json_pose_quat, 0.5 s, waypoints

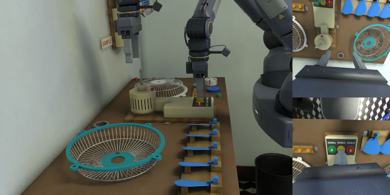R 362 18 82, 1 0 -100, -11 99 0, 0. L 560 129 242, 0 0 -100, 0 100 0, 70. Base. Camera 311 1009 407, 23 -92 -31, -97 -21 -8
{"right": {"position": [0.362, 0.018, 0.082], "rotation": [0.004, -0.053, 0.999, 0.002], "gripper": 0.000}, "left": {"position": [0.560, 0.129, 0.242], "rotation": [0.002, 0.001, 1.000, -0.001], "gripper": 0.070}, "base": [0.000, 0.000, 0.000]}

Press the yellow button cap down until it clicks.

{"right": {"position": [0.361, 0.016, 0.063], "rotation": [-0.001, -0.053, 0.999, 0.000]}, "left": {"position": [0.561, 0.129, 0.242], "rotation": [0.001, 0.000, 1.000, -0.001]}}
